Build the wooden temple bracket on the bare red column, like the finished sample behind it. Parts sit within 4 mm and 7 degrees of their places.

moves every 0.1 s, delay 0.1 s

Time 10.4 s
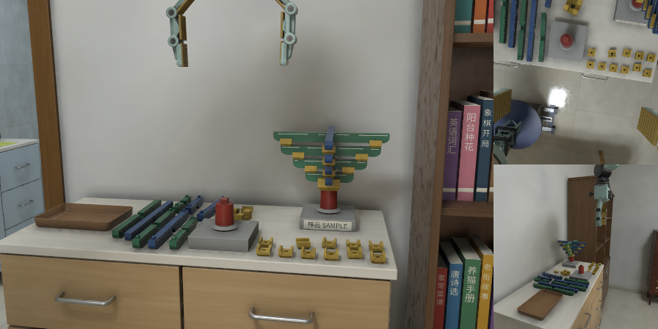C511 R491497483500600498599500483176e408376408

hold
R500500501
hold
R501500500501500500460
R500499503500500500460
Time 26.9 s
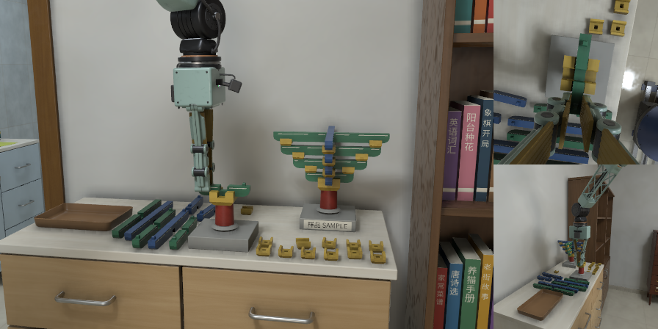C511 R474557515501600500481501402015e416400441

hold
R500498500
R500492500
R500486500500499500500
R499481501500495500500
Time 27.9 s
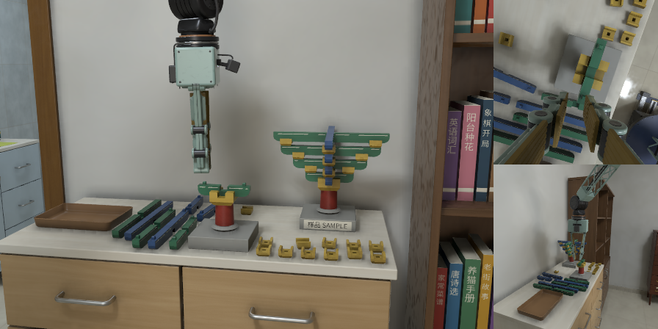C511 R473547520501600501501501400026e413397440

R493503525500482500500
R493505524500482500500
R493508524501482500500
R493510525501482500500
R493510522501483500500
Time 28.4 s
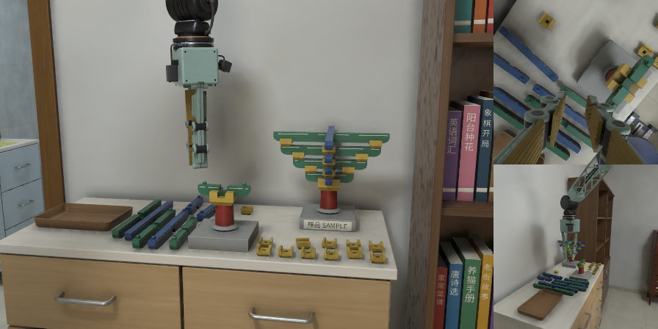C511 R469548533501600500535500406032e412403448

R494511522501483500500
R494513522501482500500
R494513522501482500500
R494514521501483500500
R494514521501483500500
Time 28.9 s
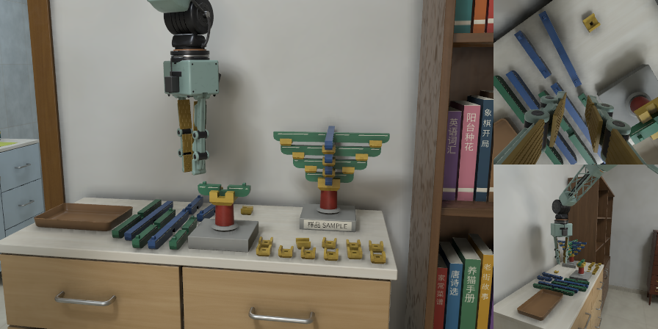C511 R465555546500600500567500426032e412413459

R494516520501482500500
R494516519501482500500
R495518518501483500500
R495518517501483499500
R495520516501483499500
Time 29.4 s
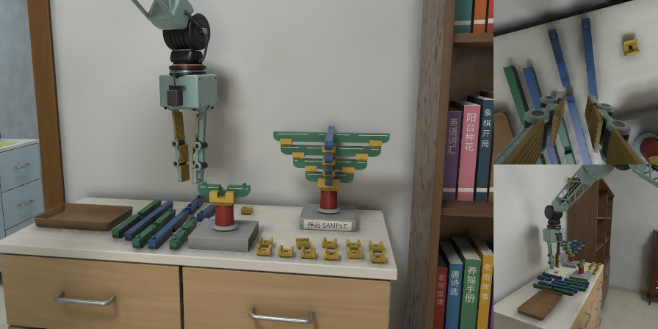C511 R462563555500600500586500449032e412420466

R496520514501483500500
R498520510501485500500
R499517507501487500500
R498512503501491500500
R500508501501495500500
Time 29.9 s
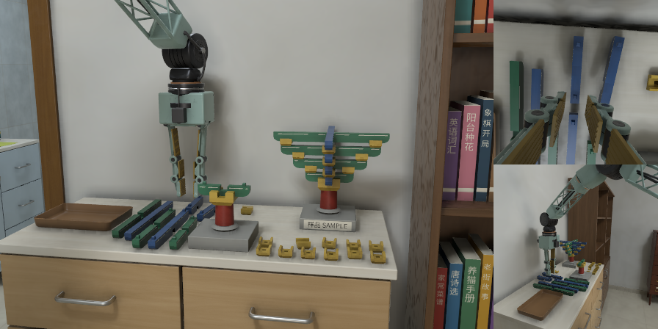C511 R460573562500600500597500477032e412429472

R500503500
hold
hold
hold
R501508500500499500500
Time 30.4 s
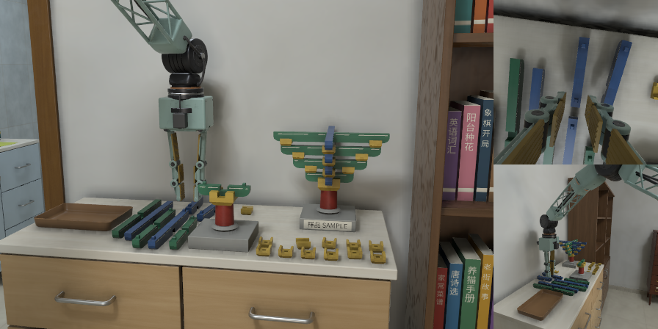C511 R460575562500600500598500481032e412430473

R501516500
R500521500
R500518500
R500513500
R500507500
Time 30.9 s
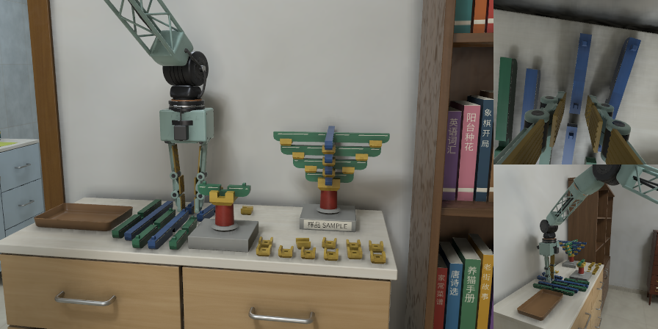C511 R460583562500600500598500482032e413434475

hold
hold
hold
R500500500500499500468
hold
hold
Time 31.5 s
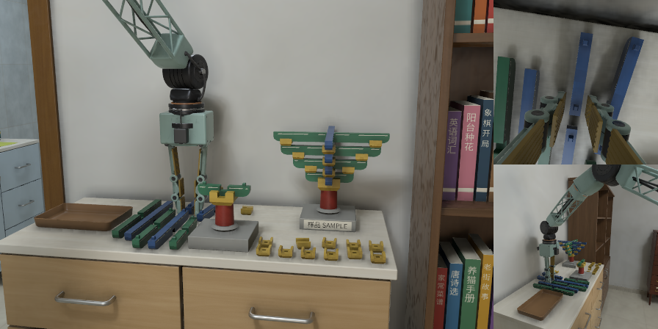C511 R460585562500600500599500483024e414435475

hold
hold
hold
R500498500
R500493500500501500500
R500485499
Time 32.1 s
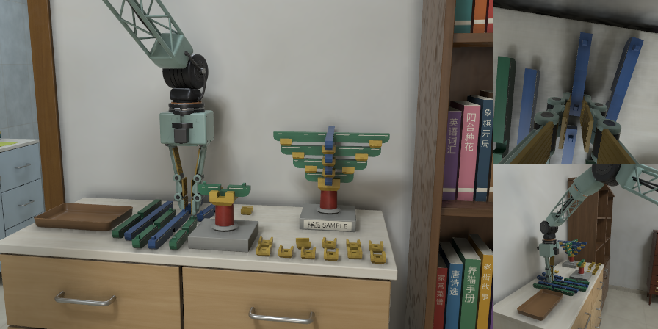C511 R460584562500600500599500483015e414434475

R502474497
R503465491
R507461479
R511460469
R515463461
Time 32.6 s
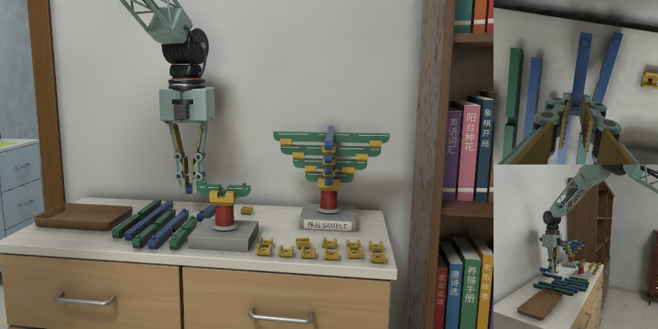C511 R463565554501600502598500482015e412420465

R516467457
R517471454
R517474453
R518478451
R519481450
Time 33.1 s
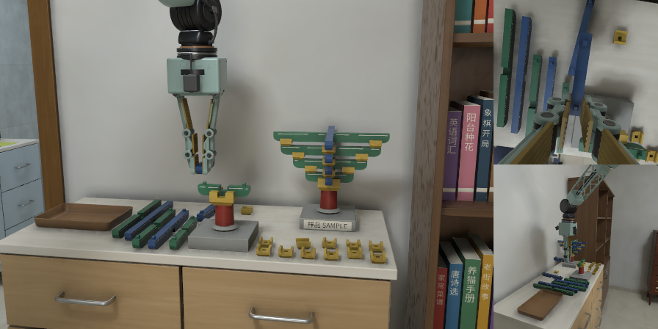C511 R472551532500600502598500482015e414405450

R519485449
R519490449
R517499455
R514507463
R509512478
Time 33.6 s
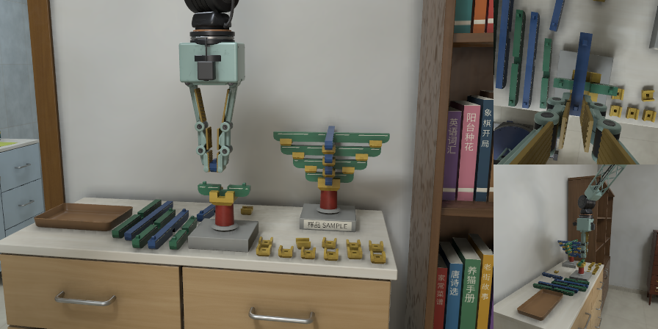C511 R482546507500600502598501482015e417394433

R504513489
R501510497
hold
hold
hold
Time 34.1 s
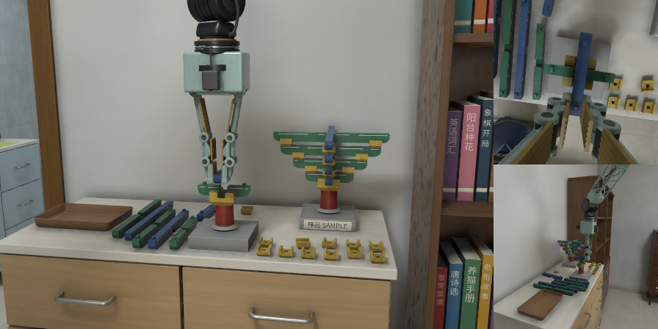C511 R483550502500600500598500482015e420395432

R499505500
R499509500500501500500
R500510500
R500508500
R500508500
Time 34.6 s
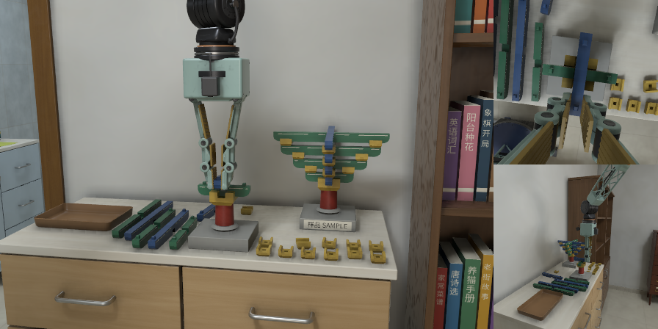C511 R483554502500600500598500481015e421396433

R500509500
R500509500
R500509500
R500507500
R500504500
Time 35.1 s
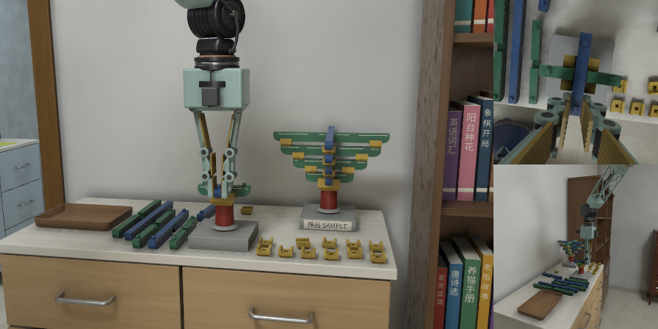C511 R483558502500600500598500481015e422398434

hold
hold
R500500500500500500511
hold
hold
hold
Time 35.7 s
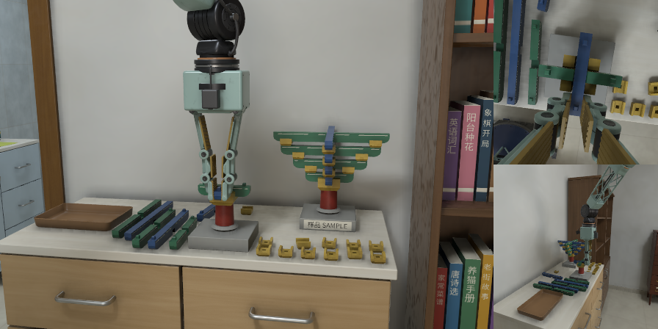C511 R483559502500600500598500481018e422399435

hold
hold
R500499500
R500494500
R501487500
R503477499501499500500
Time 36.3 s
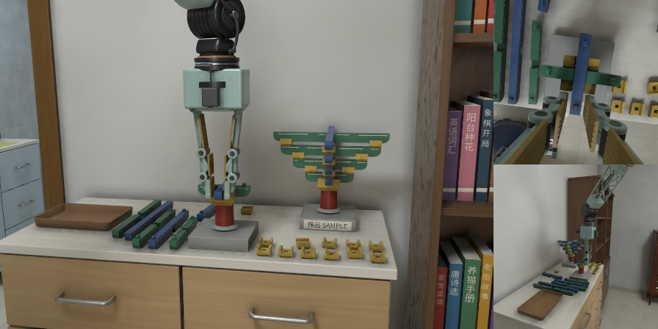C511 R483557502500600500598500481026e422398434

R508472499502498500500
R523479498503496500500
R539493497504495500513
R547510496504495500500
R546519495504495500500
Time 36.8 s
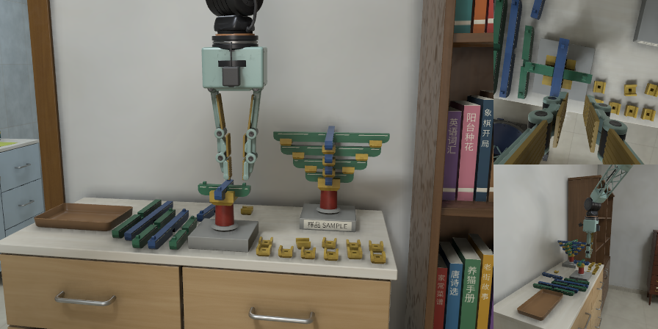C511 R495548501500600505599501488027e424396429

R543526496505495499500
R542529496505495498500
R540530496505495498500
R538532497505495498500
R532532497505496498500
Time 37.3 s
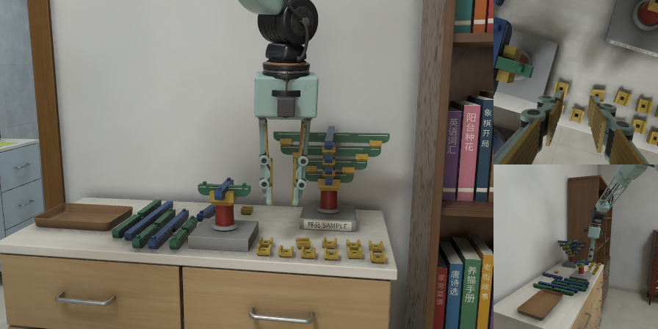C511 R518562499498599512600502498039e442409429

R524529497504496498500
R515522499503497497500
R507516499502499498500
R502508499
R501503499501500499500
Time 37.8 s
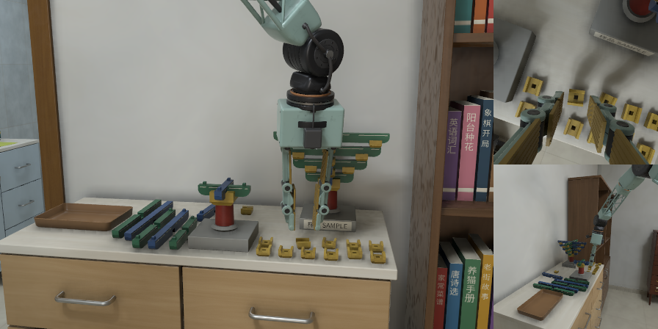C511 R527574499499599517600501503039e452419429

hold
R500500500
R500501501
hold
hold
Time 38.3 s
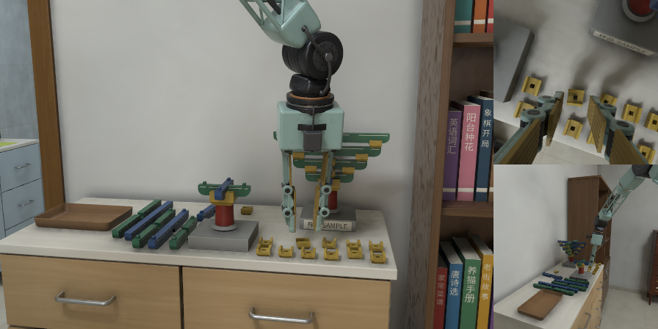C511 R527574499499598518600500503039e452419428

R500500501
hold
hold
hold
R500509500
R500518500
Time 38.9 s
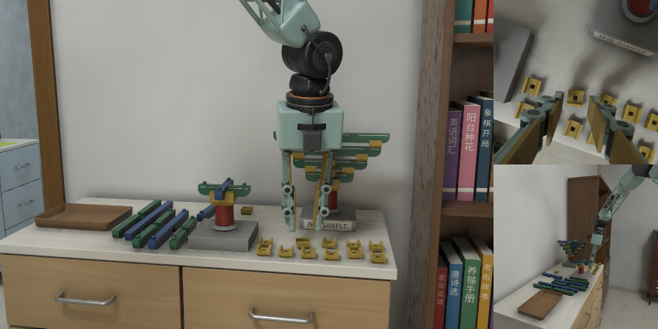C511 R527574499500598518600500503039e452419429

R500522500499500500500
R500518500
R500512500
R500508500
hold
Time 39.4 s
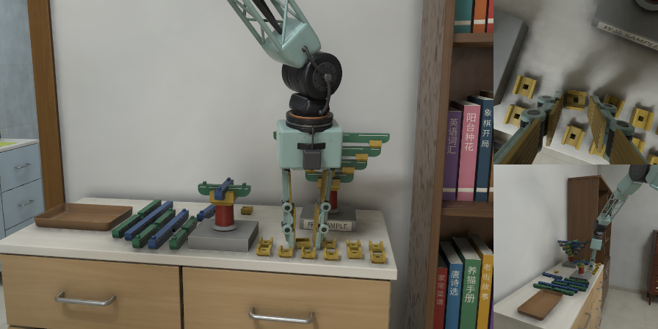C511 R527584499499599517600500503039e455424431

hold
R500500500500500500461
hold
hold
hold
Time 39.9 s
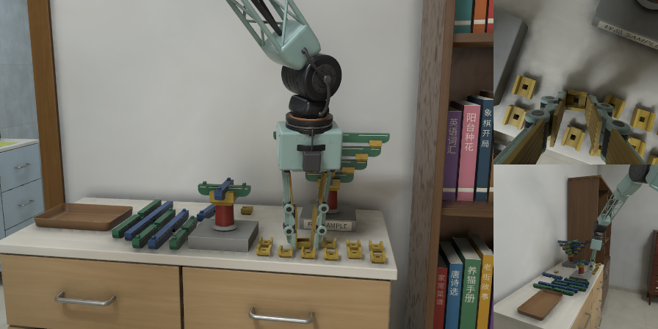C511 R527584499499599517600500503027e455425431

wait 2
R500499500
R500493500
R500485500501500500500
R497475500501502500500
R494468502500504500500
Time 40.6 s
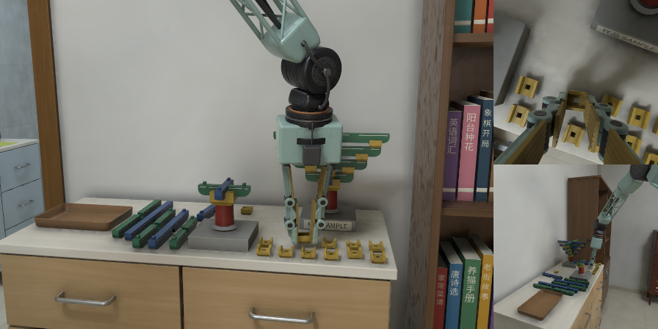C511 R527580499500598518600500503027e454423430

R486461505499505500500
R478458507499505500500
R471458509499506501500
R467461511499506501500
R464467512499506501500
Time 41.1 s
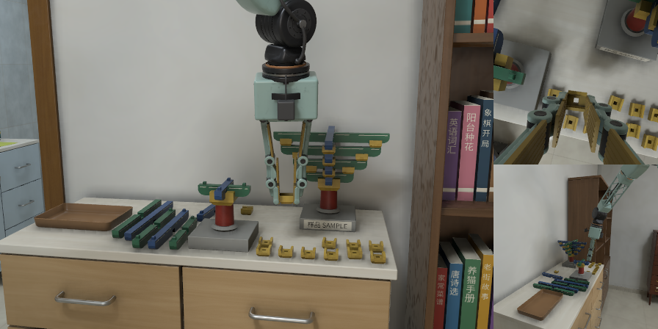C511 R515556503503598518600498491027e438404427

R462470513500505502500
R464477512500505502500
R468487511500504502500
R477499508500503502500
R488505504
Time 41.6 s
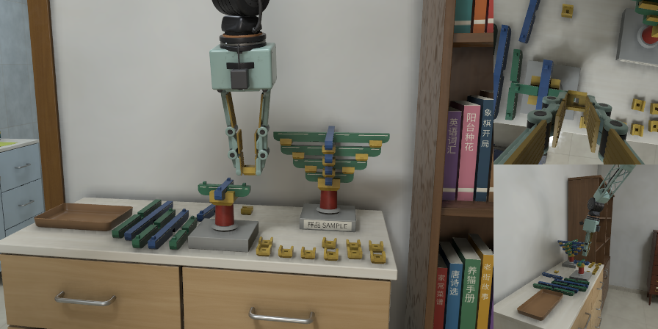C511 R498546508504598518598499482027e426395426

R496505502
R499502501500500501500
R500500500
hold
hold
hold
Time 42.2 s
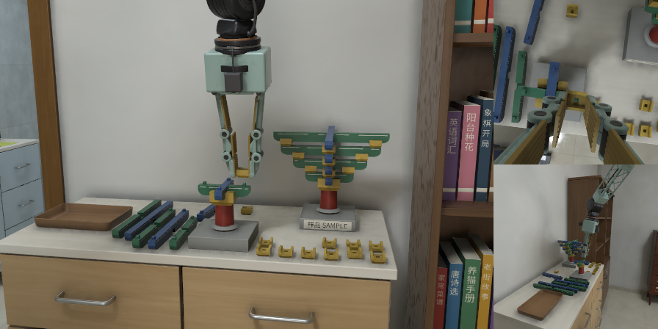C511 R496548509503598517598500481027e425395427

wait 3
R500504500
R500509500499500500500
R500510500
R500508500
R500505499
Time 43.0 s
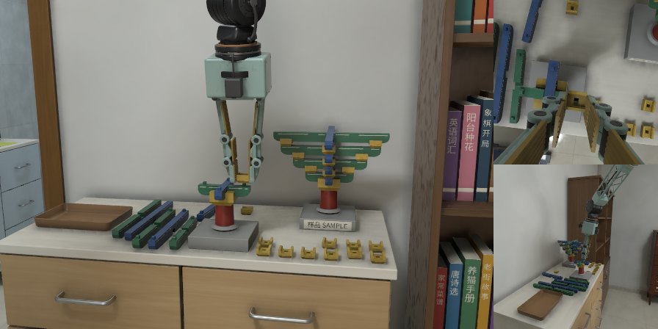C511 R496551509503599516598500481027e426396429

R500504500
R500503500
R500502500
hold
hold
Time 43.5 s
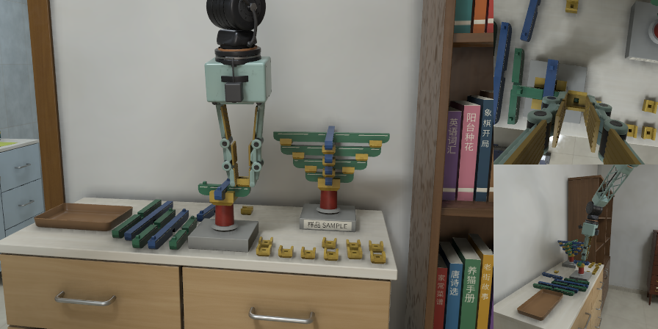C511 R496553509503599516598500481027e426397429

hold
R500500500500500500511
hold
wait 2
R500497500
R500490500
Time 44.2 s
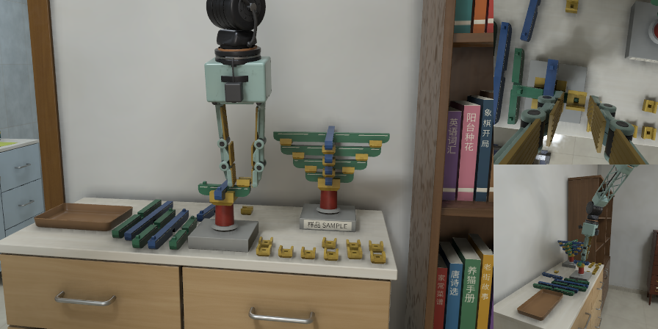C511 R496553509503599516598500481038e426397429

R502480498
R505471494498500500500
R515476486497500501494
R528492476496500501500
R535515470495500501500
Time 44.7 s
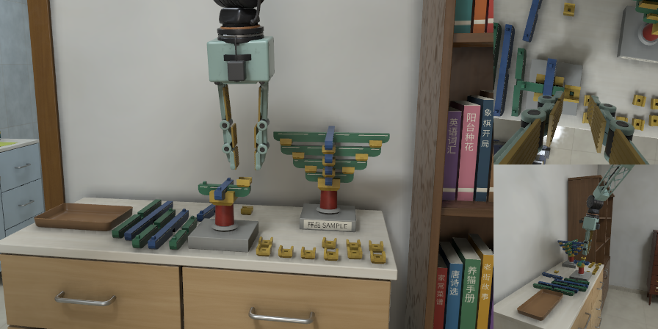C511 R498542506503599514598499482038e425394425

R533531471495500501500
R527541476495500501500
R522548480495500500500
R516548486495500500500
R510544491495500499500
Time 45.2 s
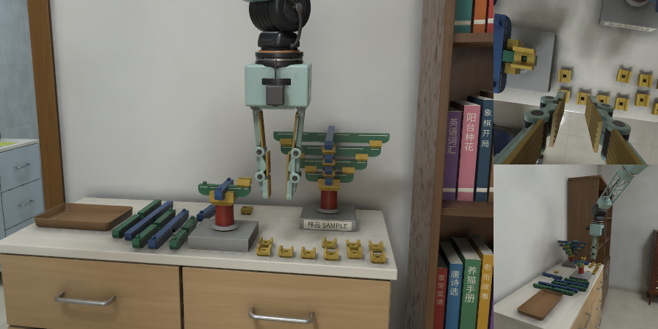C511 R515561491500600505598501482032e442409428

R505535495496500499500
R501524498
R501513499499500499500
hold
R500502500
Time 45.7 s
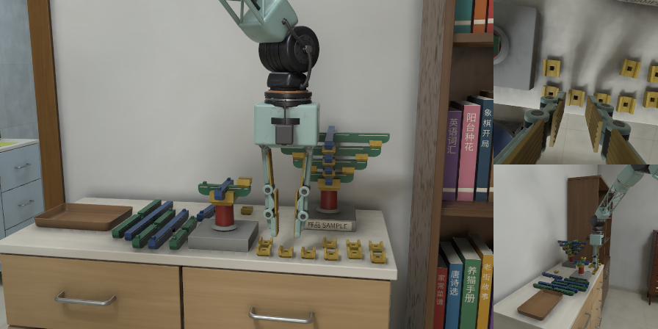C511 R517574489500600501598501482032e446415431

hold
hold
R499508500
R499515500499500500500
R500520501
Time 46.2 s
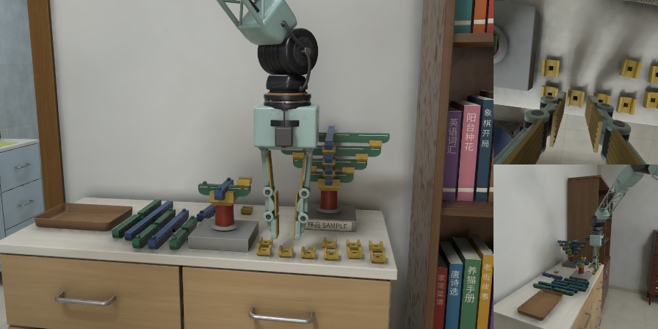C511 R517576489500600500598500482032e447416432

R500518501
R500512500
R500506500
R500502500
R500500500500500499468
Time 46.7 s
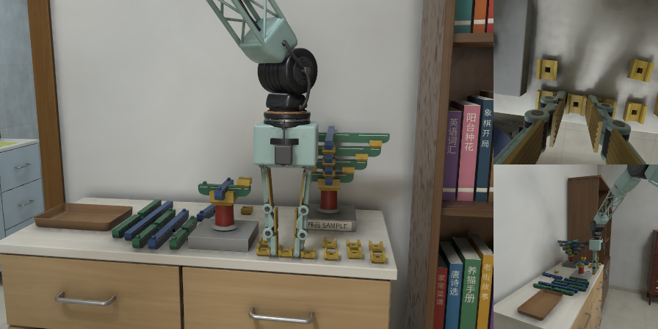C511 R517584490500600499598500482032e449420434

hold
hold
hold
R500499500
R500493500501500500500
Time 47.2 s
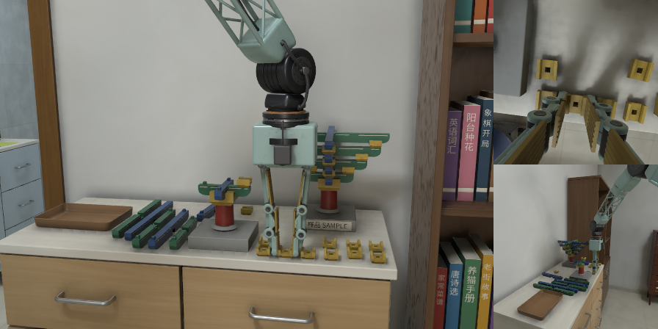C511 R517584490501600499598499482027e449420435

R500485500
R497475500
R493467503
R484459506
R476457510
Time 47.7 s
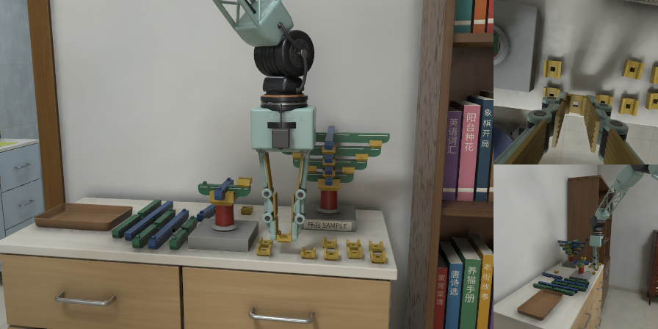C511 R515571490501600501598499482027e442410431

R469459512
R465462514
R461467515499501502500
R459471516
R462479515
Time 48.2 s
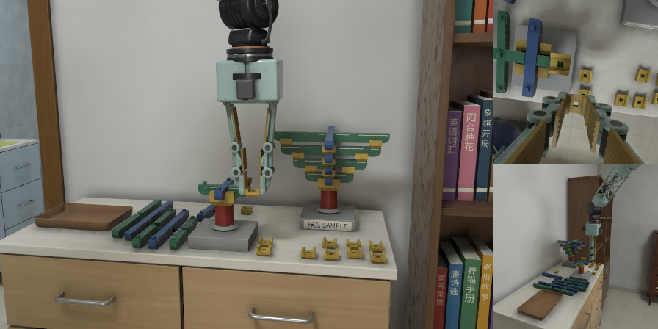C511 R496551497502600501598498481027e425396429

R467488513
R478499510
R487506505
R495507502
hold
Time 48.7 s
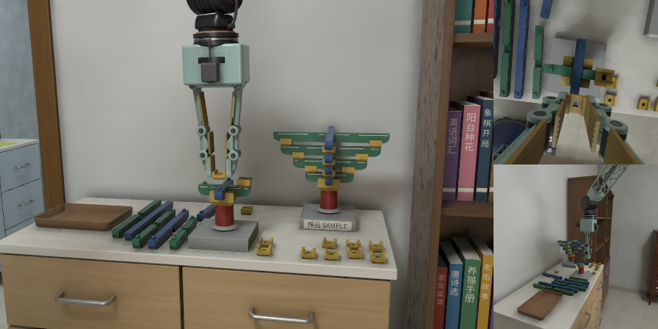C511 R483548502501600500598499481027e419394431

hold
hold
R499504500
R499508500
R500510500
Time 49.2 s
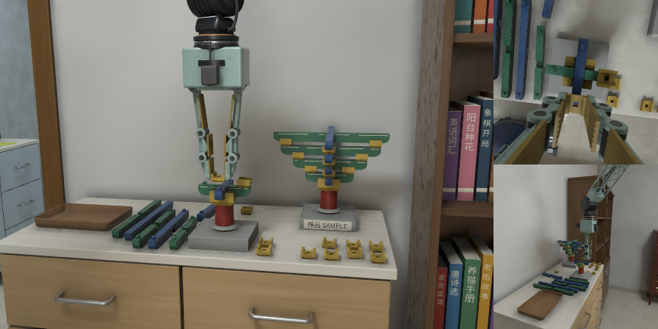C511 R483548502500600500598500481027e419394431

R500507500
R500505500
R500504501
R501503501
R500502500
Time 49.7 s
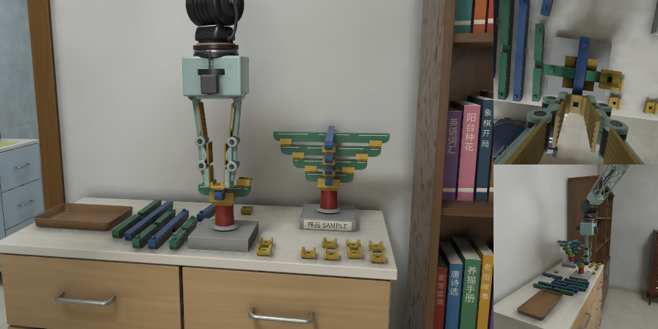C511 R483552502500600500598500481027e420396433

hold
hold
hold
R500500500500500500510
hold
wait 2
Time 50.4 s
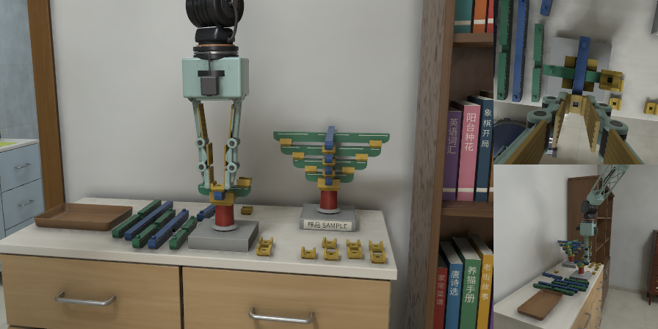C511 R483553502500600500598500481027e420396433

hold
hold
hold
hold
R500497500
R500490500
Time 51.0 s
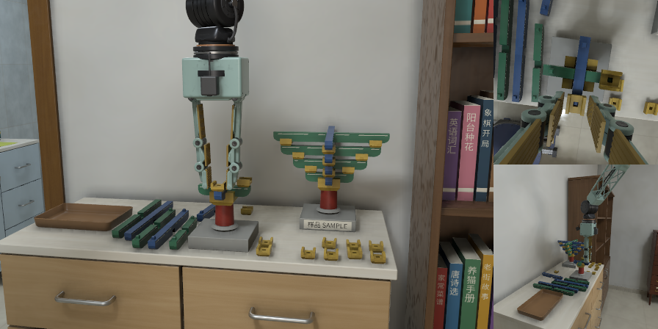C511 R483552502500600500598500481038e420396433

R502480499
R506471497
R516477491500500500497
R529495482
R537516479
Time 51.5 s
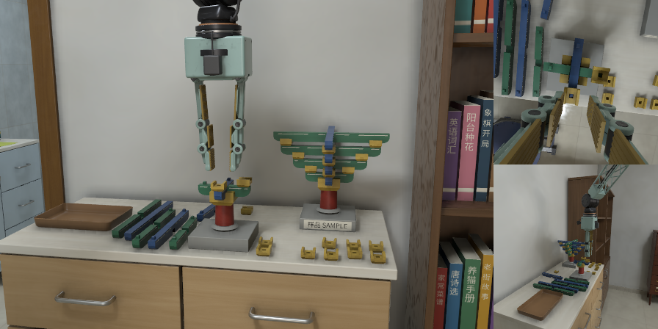C511 R486542501501600500598499481038e419392429

R535532480
R529542484
R523548487
R516547491500499499500
R510542495
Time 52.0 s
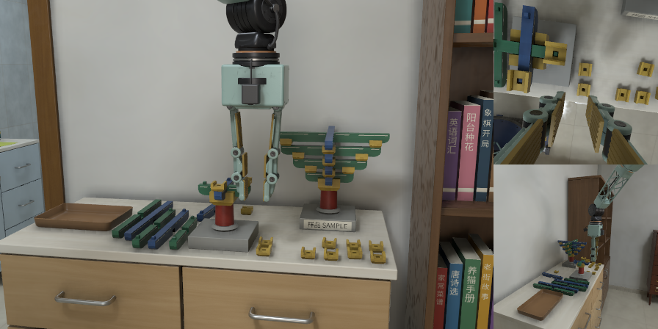C511 R504561491499600500598501481035e436405430

R505533497
R502523499
R500514499
hold
hold
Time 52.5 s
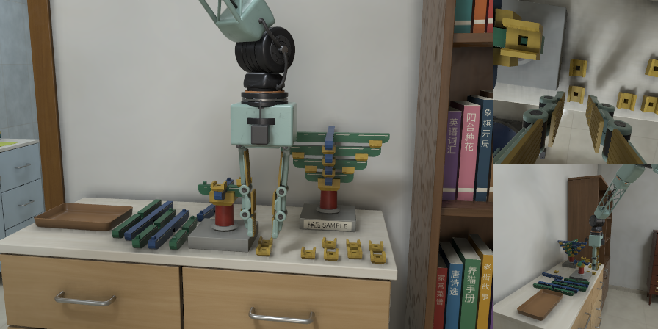C511 R506575490499600500598501482035e440411432

hold
R500509501
R500517501500500499500
R500522501
R500519500
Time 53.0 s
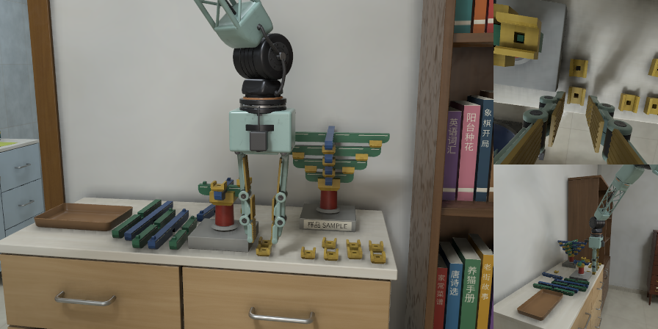C511 R506580490500600500598500482035e442414435

R501512500
R500506500
R500502500
R500501500
hold
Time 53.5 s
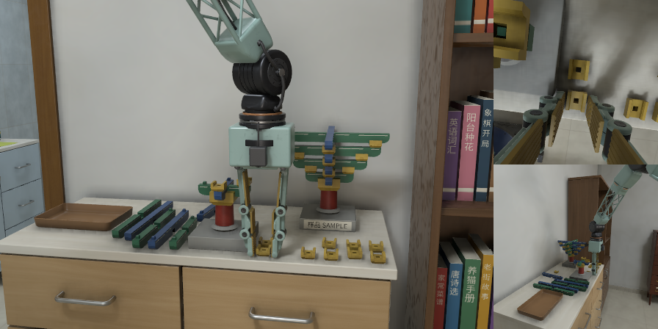C511 R506585490501600500598499482035e443415436

R500500500500500500465
R500500500
hold
hold
hold
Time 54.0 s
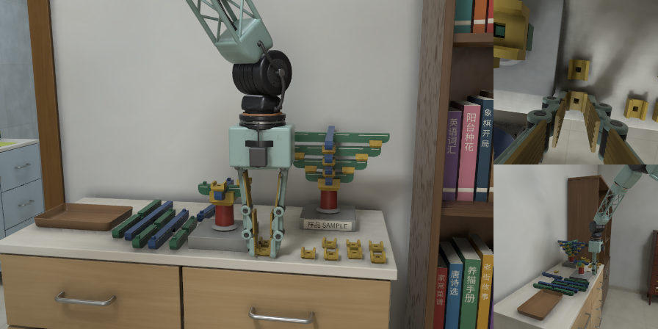C511 R506585490501600500598499482027e443416436

hold
R500499500
R500494500
R500486500
R500476500
R499467500500500501500
R498458502
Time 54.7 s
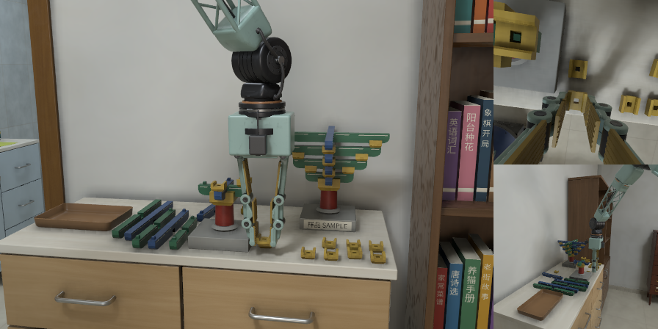C511 R506577490501600501598499482027e441412434

R497452505
R496450508
R494452511
R491455517499501501500
R487458522
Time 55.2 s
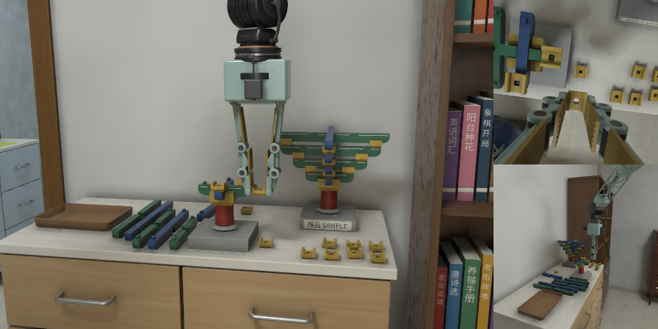C511 R503549495501600501598499481027e430399428

R483467530
R479477537
R477494542
R477509542
R481519536
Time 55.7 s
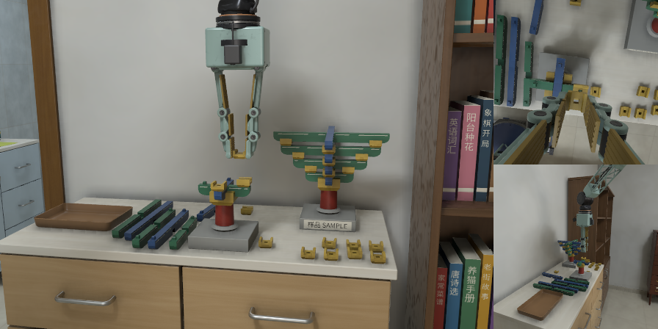C511 R492540514500600499598499481027e422400437

R485522526
R492520515
R496515508502500500500
R499508502
hold
